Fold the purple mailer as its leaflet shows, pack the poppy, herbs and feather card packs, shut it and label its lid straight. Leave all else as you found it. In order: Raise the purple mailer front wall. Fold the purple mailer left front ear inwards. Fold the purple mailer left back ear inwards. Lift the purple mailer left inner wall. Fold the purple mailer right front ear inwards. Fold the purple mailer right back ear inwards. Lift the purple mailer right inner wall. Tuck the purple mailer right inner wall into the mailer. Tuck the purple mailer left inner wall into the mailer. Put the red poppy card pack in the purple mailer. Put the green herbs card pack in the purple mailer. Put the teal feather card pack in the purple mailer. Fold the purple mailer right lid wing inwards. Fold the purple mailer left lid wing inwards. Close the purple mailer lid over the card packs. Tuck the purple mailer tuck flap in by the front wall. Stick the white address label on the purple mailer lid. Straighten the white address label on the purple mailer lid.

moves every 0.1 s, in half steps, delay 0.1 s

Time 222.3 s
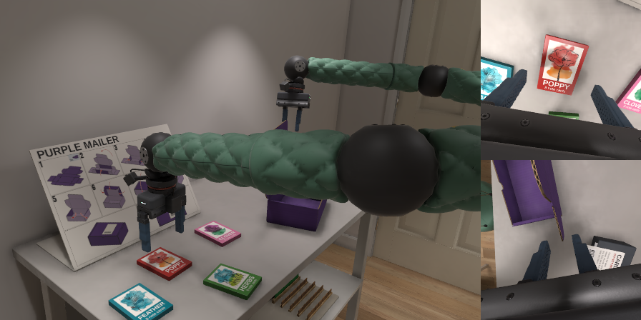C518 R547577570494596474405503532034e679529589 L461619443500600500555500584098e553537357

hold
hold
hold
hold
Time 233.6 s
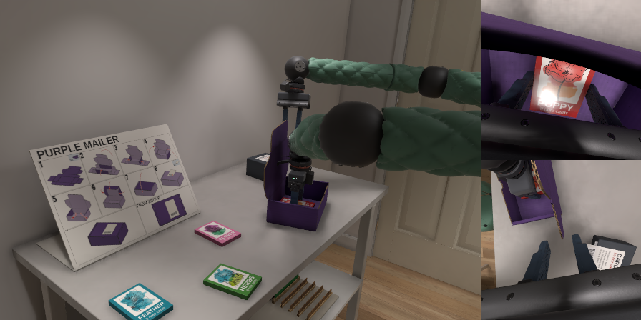C518 R548577571494596474405503532034e679529589 L551632526500600500533500594083e556539404

hold
hold
hold
Re479512487 L500444497e502480506
L501392494e501452494
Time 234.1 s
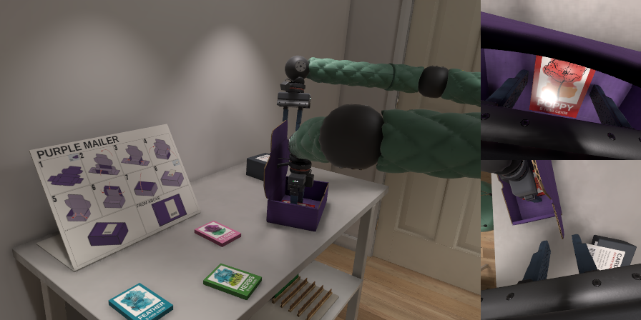C518 R548577571494596474405503532034e679530589 L551632526500600500533500594094e556536404

L496376483e499448486
L492404462500502500504e496466470
L479434430e491478445
L472470399500504500500e488494419
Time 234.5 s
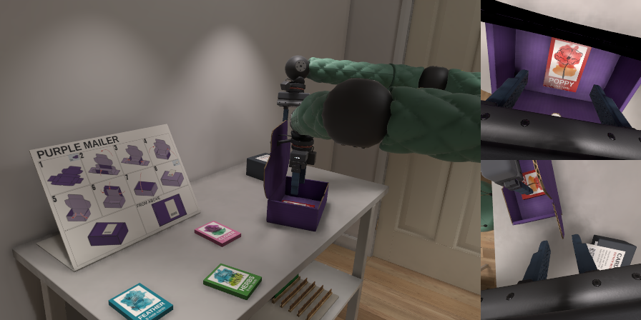C518 R548576571494596474405503532034e679530589 L549608519499600500534500594098e555525394

L464484380500504500500e489502401
L463490375500504497500e493504400
L460492375499504498500
L458492382500504500500
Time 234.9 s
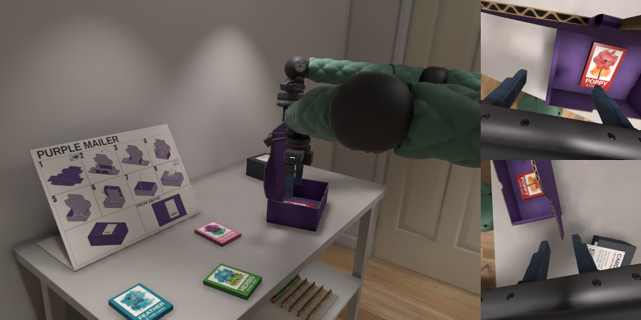C518 R548577571494596474405503532034e679530589 L541606493500600501537499593098e553523369

L449494384500504500500
L441498388499504498500
L435500393497504500500e510512427
L431502391e513506430
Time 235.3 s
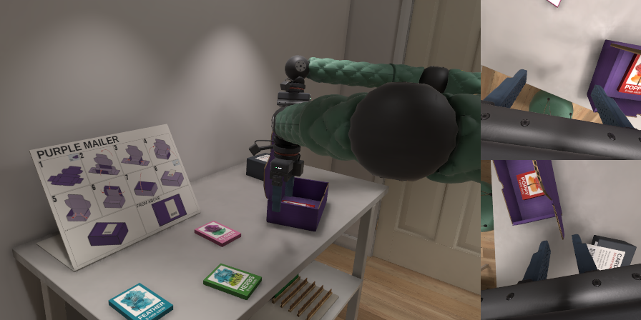C518 R548577571494596474405503532034e679530589 L528605468500600500540499592098e556525346

L434500394500502500500e514512435
L434500391500502500500e515516439
L435500393498504501500e516516443
L437500394e517514448
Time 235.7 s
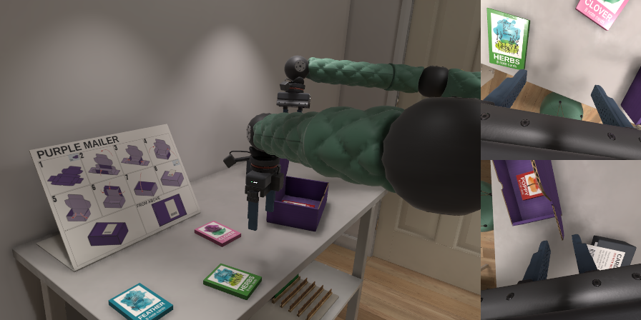C518 R547577570494596474405503532034e679530589 L513606445500600501542499591098e560526329

L443510405500502500500e512518461
L455528426500502500500e506522479
L474552456e497526503
L490566482
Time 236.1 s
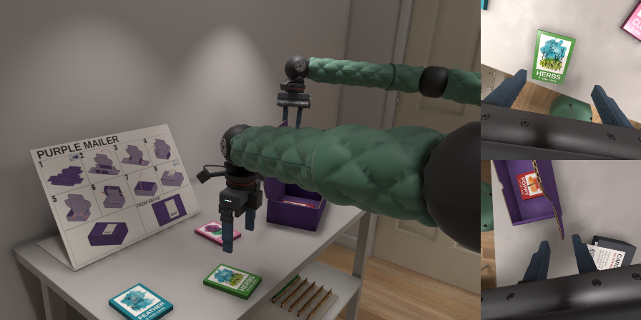C518 R548576571494596474405503532034e679530589 L503611430500600501543499590098e563529320

L500544497
L502514499
L503496500
hold
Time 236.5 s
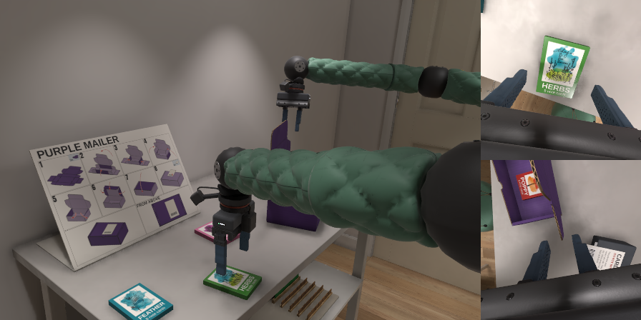C518 R547577571494596474405503532034e679530589 L503619428500600500543499590098e563532320

hold
hold
L503496503
hold
